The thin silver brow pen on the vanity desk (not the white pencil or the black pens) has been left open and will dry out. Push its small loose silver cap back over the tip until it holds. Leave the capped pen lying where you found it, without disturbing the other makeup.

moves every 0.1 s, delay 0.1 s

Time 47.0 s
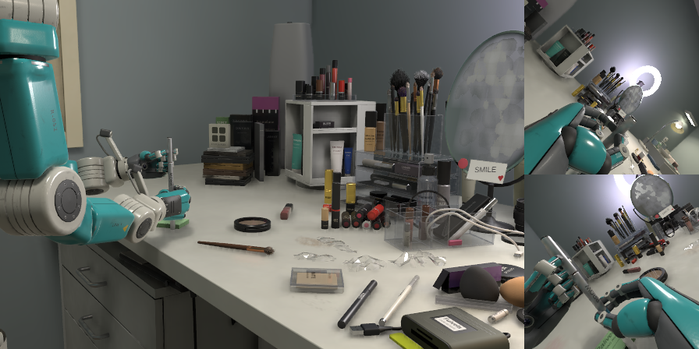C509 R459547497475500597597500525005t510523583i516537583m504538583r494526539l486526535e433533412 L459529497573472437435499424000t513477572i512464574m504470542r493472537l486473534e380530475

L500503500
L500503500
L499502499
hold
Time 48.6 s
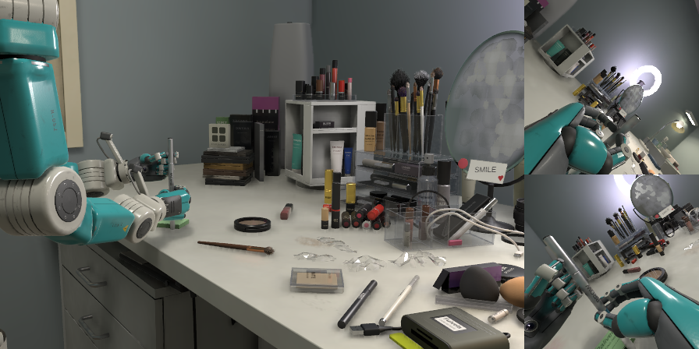C509 R459547497475500597597500525005t510523583i516537583m504538583r494526539l486526535e433533412 L459531498573472437435499424003t514479573i512462574m504470542r493472537l486473534e380530475

Lt497512499i498485499m500501505r500500503
Lt497507499i498492499m500501505r500501503l500501504
Lt499502500
Lt499500500m500500502r500502503
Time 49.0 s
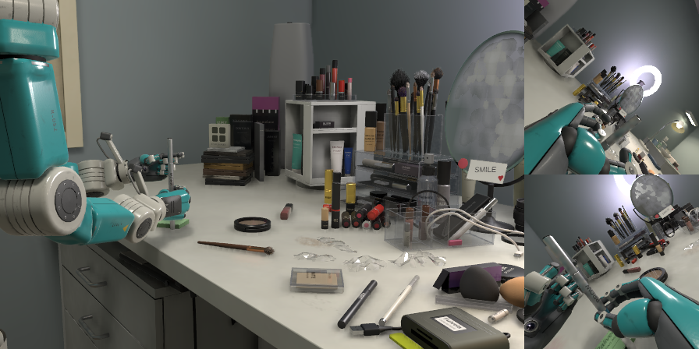C509 R459547497475500597597500525005t510523583i516537583m504538583r494526539l486526535e433533412 L459530498573472437435499424024t511493572i510446573m504471546r493472540l486474536e380530475

hold
Rt500510496r500501500l500501500 Lm500500501
Lr500500501l501500501
L499500499
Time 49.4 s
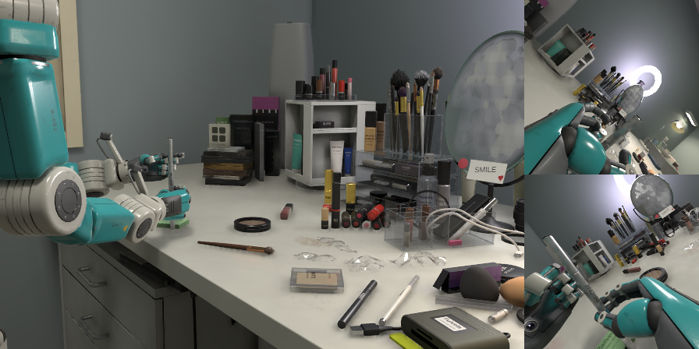C509 R459547497475500597597500525005t510523582i516537583m504538583r494526539l486527535e433533411 L459530498573472437435499424024t510493572i510446573m504471549r493474543l485474539e380530475

L498500500
L493501504
R500496496498501500500 L489501509
R503487488491503501500 L485501512
